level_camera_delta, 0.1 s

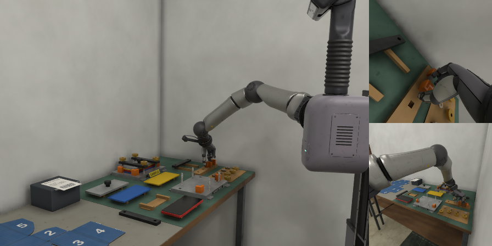R 116 422 1546, 0 100 0, 50 -1 86, 23, tips 12 15 104, 12 64 106, 6 36 62, -8 34 55. Base. Camera 1307, 0 15 99, 100 -2 0

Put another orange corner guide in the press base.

R500500500500500500496t500504500i500495500m500500500r500500500 B500500500
